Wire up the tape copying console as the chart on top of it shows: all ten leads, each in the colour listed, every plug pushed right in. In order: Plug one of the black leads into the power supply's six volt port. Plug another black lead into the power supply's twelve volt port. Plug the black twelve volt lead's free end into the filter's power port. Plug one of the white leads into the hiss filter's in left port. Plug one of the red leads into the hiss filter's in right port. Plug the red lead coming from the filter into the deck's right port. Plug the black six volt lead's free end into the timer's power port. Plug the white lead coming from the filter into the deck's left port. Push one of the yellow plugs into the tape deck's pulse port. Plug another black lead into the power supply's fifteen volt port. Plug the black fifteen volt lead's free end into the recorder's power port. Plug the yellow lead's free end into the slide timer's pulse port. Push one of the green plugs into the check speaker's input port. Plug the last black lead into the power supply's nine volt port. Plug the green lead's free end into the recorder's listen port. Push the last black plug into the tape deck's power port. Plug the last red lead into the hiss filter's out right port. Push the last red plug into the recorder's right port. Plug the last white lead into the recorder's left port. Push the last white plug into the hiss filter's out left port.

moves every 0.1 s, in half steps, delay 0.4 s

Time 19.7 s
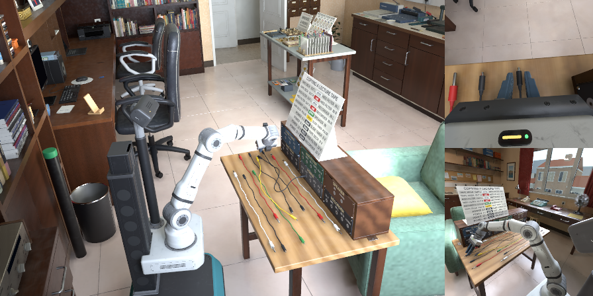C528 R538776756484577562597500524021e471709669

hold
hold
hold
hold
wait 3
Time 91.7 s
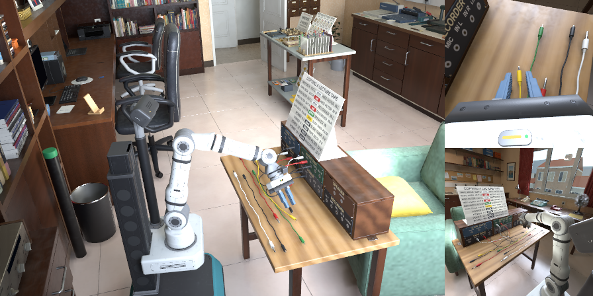C528 R557764604537576447419500442027e445694637

R502532499
R500516500
hold
hold
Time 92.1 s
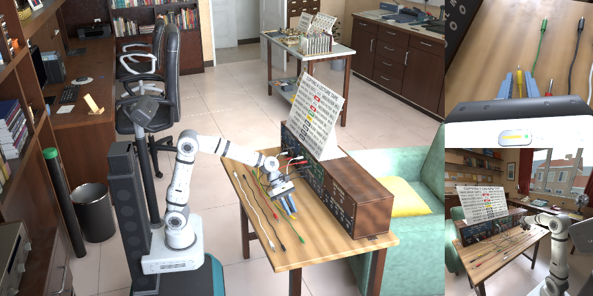C528 R558774602537577447418500443023e449695637

R500498500500502500478
hold
hold
hold
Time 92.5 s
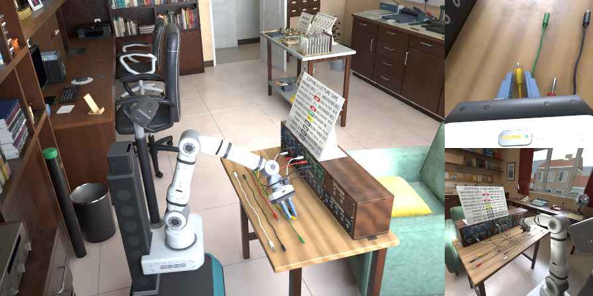C528 R558777601537576447418500443023e451696637

hold
hold
R500476503
R499450508500498500500
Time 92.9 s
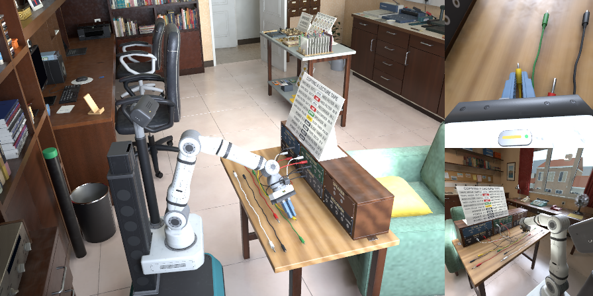C528 R558777602536576447418500443011e451696637

R497428528502492499500
R498420551500486500500
R496418573500482500500
R497428588500478500500
R495448600500476500500
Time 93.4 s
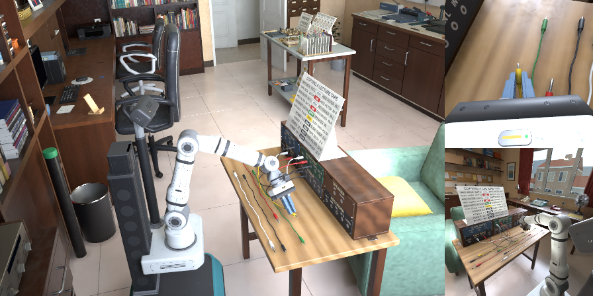C528 R558771603537577447418500442011e449695637

R491466609500474500500
R489482613500472500500
R486494615501470502500
R488500617503470500500
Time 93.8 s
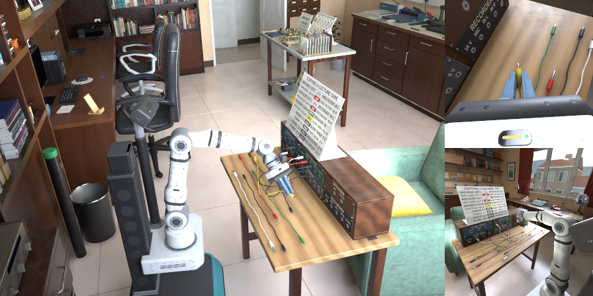C528 R558755618544576453427500432011e441693639

R486500618503470500500
R486502618500470500500
R486502618500470500500
R486500615500472500500
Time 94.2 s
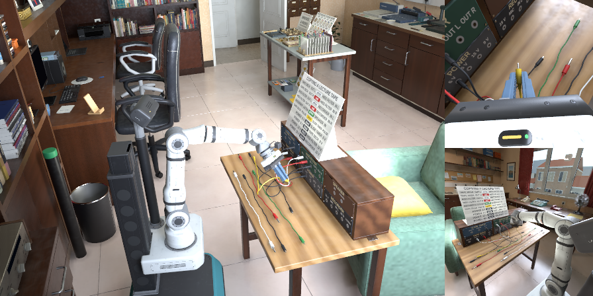C528 R555752642552576462442499419011e435693641

R486500615503472500500
R486502618503470500500
R486502618501470502500
R486500618500470500500
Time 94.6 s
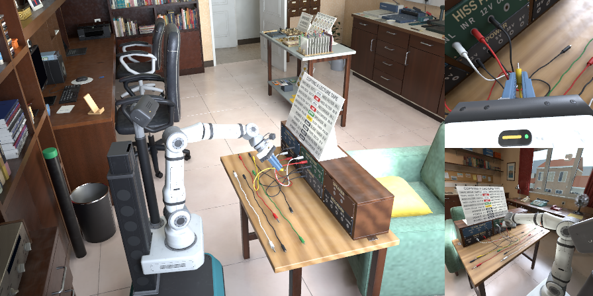C528 R552752666559576474460500408011e433693642

R486500618500470500500
R486502618500470500500
R489506618502470499500
R496516618502472499500
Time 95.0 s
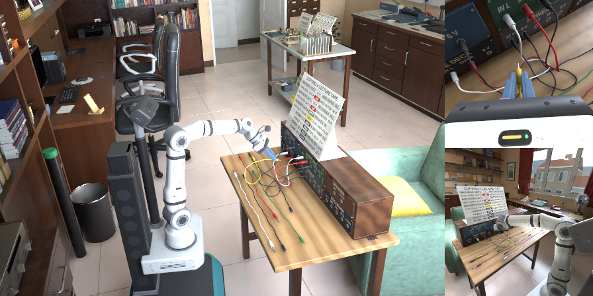C528 R549752690563577487479500402011e435693645

R503526614502472499500
R517540608500474500500
R525550599500476500500
R534556591502480499500
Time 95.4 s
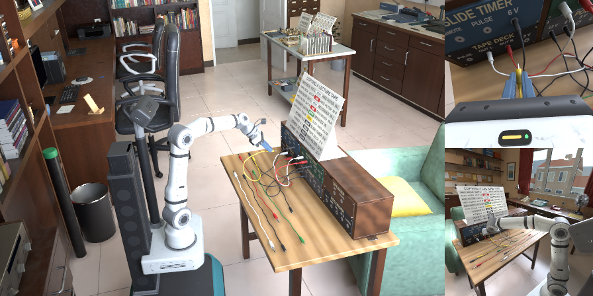C528 R546753715565576500500500400011e439694651

R539552579502484499500
R542538554502490499500
R539524528
R523510509502498499500
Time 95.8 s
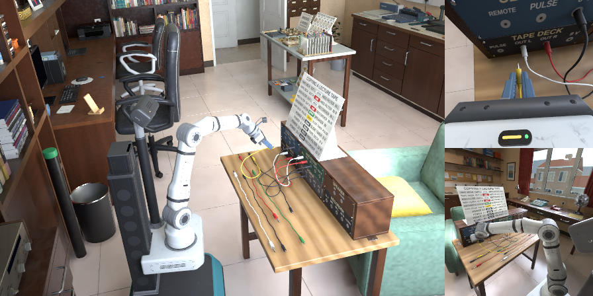C528 R549761737563577511518499402011e447698662

hold
hold
hold
hold
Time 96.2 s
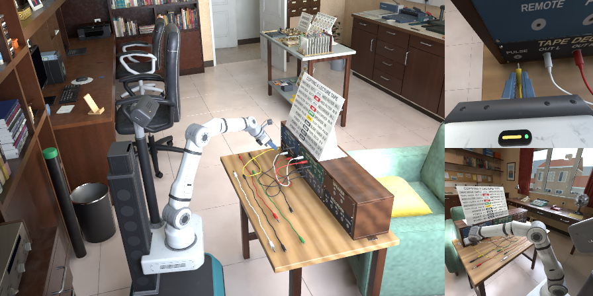C528 R557769746563576515524500403011e456703671

hold
hold
hold
hold
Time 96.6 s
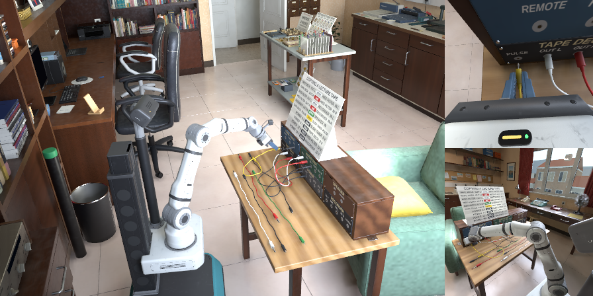C528 R557769746563576516524500403011e457704672

hold
R508500501
R515500503500498503500
R515502503
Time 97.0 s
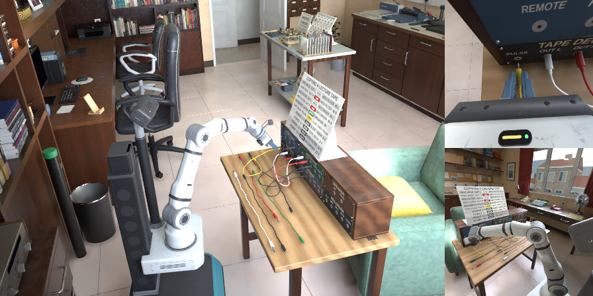C528 R557769746563576516524500403011e457704672

R513500503
R513498503
R513500503
R517500504
